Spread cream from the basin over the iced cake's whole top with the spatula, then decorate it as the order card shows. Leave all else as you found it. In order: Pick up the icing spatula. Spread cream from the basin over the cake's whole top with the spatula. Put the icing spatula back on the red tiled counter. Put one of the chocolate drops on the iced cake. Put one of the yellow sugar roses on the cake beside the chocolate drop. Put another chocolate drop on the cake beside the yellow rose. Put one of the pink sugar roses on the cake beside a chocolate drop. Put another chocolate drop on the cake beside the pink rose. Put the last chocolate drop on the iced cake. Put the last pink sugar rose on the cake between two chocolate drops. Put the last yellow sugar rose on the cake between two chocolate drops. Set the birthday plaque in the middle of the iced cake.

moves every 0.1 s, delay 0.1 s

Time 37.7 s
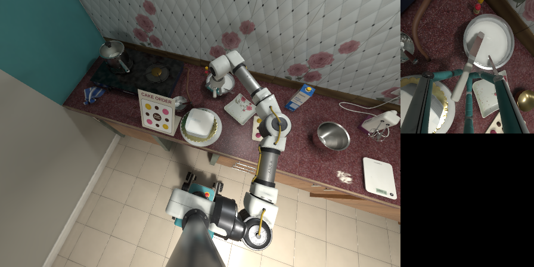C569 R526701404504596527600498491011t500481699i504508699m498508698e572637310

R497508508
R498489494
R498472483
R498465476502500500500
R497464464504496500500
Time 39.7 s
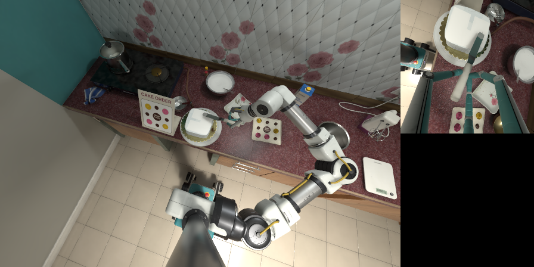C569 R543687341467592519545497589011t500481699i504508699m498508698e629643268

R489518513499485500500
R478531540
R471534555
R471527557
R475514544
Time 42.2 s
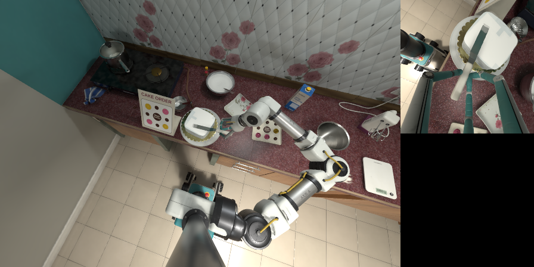C569 R538698335464592514533498594011t500481699i504508698m498508698e630649269

R488499550e476496535
R459499553
R452499548
R465499530
R483499512
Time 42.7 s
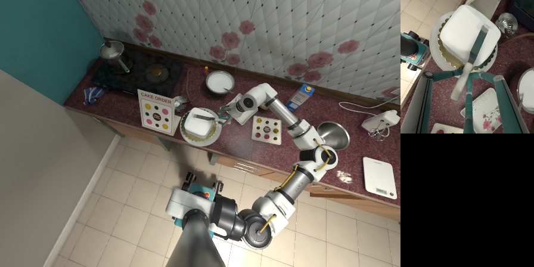C569 R529699353465593513533499595011t500481699i504508698m498508698e618648284

R506499490
R525499473
R544498456
R548499448
R513499457e521499469
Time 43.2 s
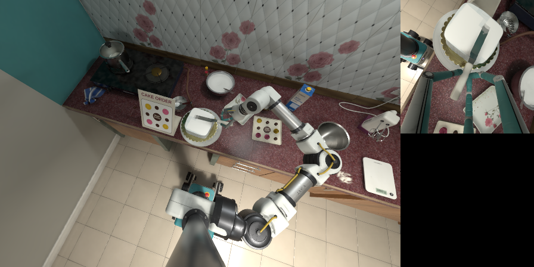C569 R539699343465592515533498594011t500481699i504508698m497508698e628649272

R467499474
R437499489
R434500496
R454499497
R479499497
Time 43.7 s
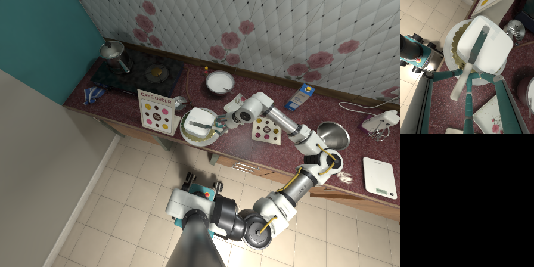C569 R523699337465593514533498594011t500481699i504508698m497508698e621647280

R510499497
R536499499
R560499501
R567499504e529506457
R532499512
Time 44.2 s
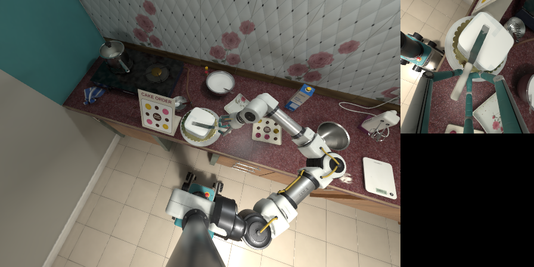C569 R537698337465592514533498594011t500481699i504508698m498508698e629649270

R484499521500500499500
R450499525
R443500523
R459499513
R480498504
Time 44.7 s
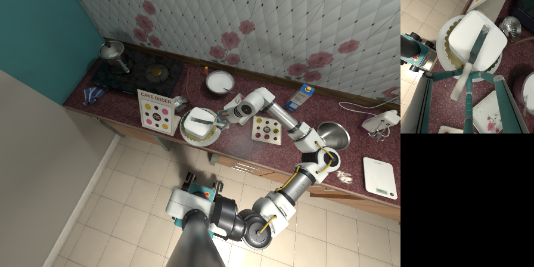C569 R526698345465593514533498594011t500481699i504508698m497508698e620647282

R507498494
R530499486
R553499478e534506455
R564499475e538505444
R551499479
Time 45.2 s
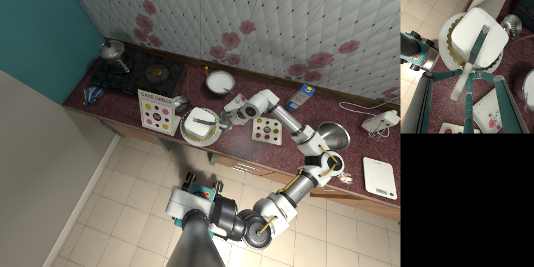C569 R538698340465592515533497594011t500481699i504508698m497508698e628649271

hold
hold
hold
hold
hold
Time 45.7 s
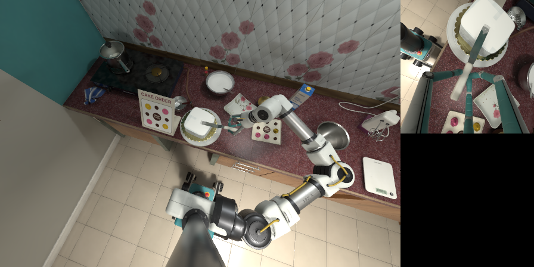C569 R545699338465593514533498594011t500481699i504508698m497508698e631649266

R487499524
R475499547
R466500561
R465500559
R472499545
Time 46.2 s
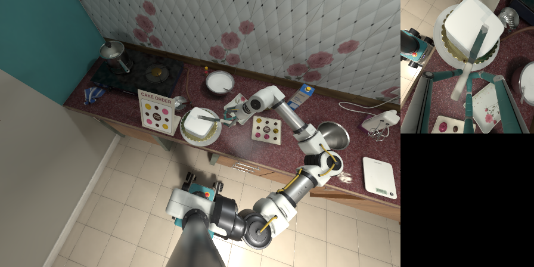C569 R536699354465593513533499594011t500481699i504508698m498508698e621649280

R480498529
R491499510
R501499493
R512499473
R522499457e530501465
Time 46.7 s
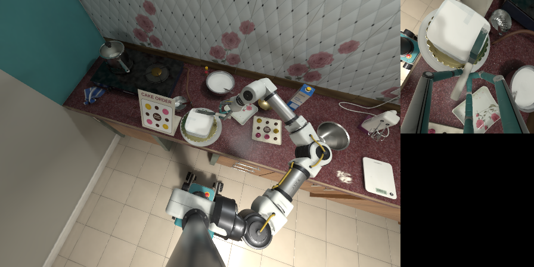C569 R534699358465593514533498594011t500481699i504508698m497508698e619649283

R531499443e538501451
R530498436e538501445
R501498442e522500466
R465499455e502498497
R442500468e486494521
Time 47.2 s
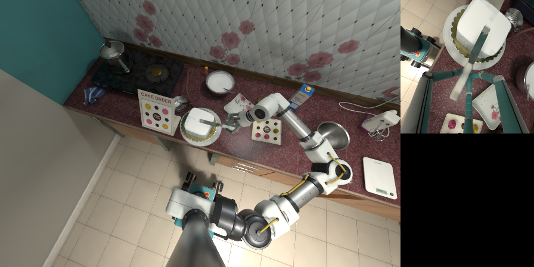C569 R538698337465592516534497594011t500481699i503508698m497508698e629648269

R437500476
R449499481
R465499485
R487499493
R506499500
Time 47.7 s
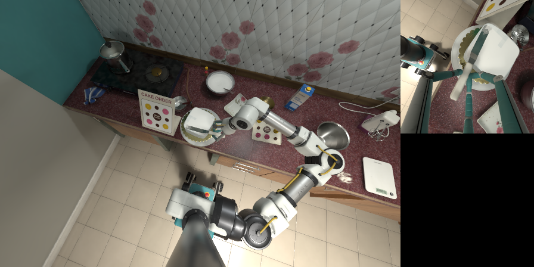C569 R521699329465593515533497594011t500481699i504508698m497508698e623646278

R527499508
R543499514
R558499521
R561499527
R529499539e499502502
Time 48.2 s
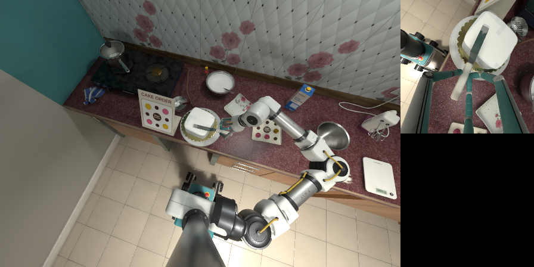C569 R538699335465592514533498594011t500481699i504508698m498508698e630649269

R488499550e477496534
R459499554
R452499548
R465499530
R483499511
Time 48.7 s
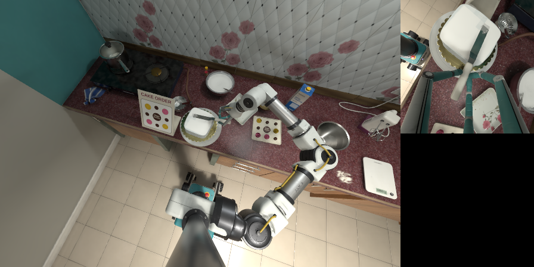C569 R529699353465593513533499595011t500481699i504508698m498508698e618648284

R506499490
R526499473
R544498456
R548499448
R512499457e521500469
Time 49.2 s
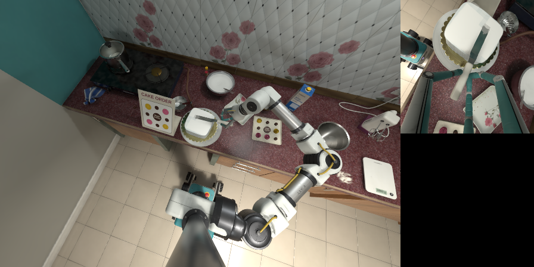C569 R539699343465592515533497594011t500481699i504508698m497508698e628649272

R467499474e495495507
R437499489e476490534
R434500496
R454499497
R479499497
